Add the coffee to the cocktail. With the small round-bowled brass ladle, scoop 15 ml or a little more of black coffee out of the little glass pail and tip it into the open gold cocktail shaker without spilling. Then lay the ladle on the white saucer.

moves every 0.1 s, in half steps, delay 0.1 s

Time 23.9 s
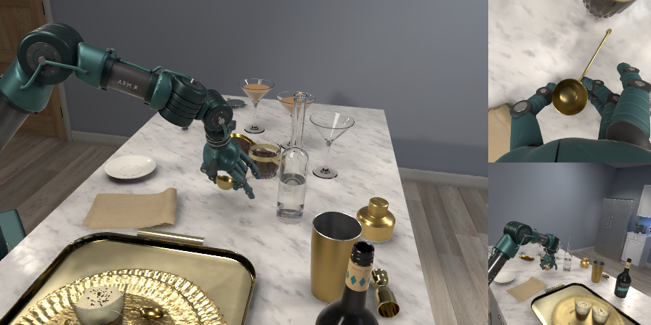C528 R493652504511594533597497475038t500470644i535578644m512525646r488527647l465577645

R453502534500458500500
R457502539502458501500
R461502544502458501500t500508499i500499501m500496500r500492498
R462502545502458501500t500509498m500495499r500491497
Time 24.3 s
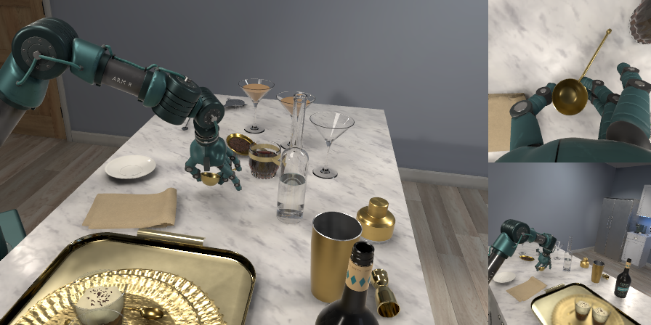C528 R481652511500594535600497508038t500470644i535578644m512525646r488527647l465577645

R464502546503460499500t500508499r500492498
R463502548504460500500m500495499
R465502544503462502500
R472502537502466501500
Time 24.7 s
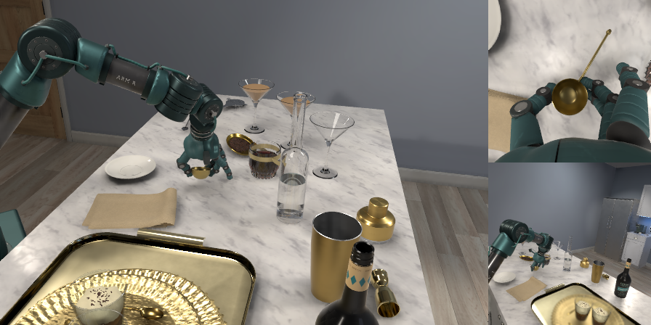C528 R474652521490593535593497536038t500470644i535577645m512525646r488527646l465577645

R479502529502472501500
R486500522502482501500
R492500514502490501500
hold
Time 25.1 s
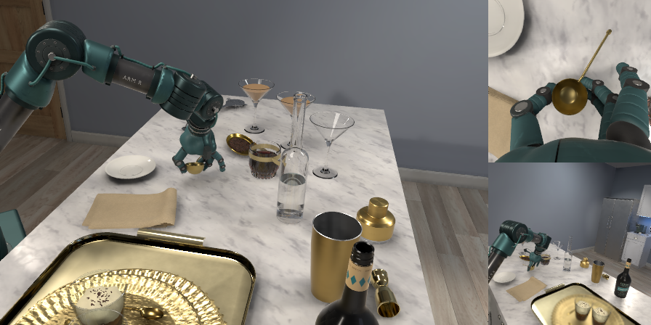C528 R470653526484593533586497551038t500470644i535577645m512525646r488527646l465577645

hold
Rm500496499
hold
R500502500
R500508500501500498500
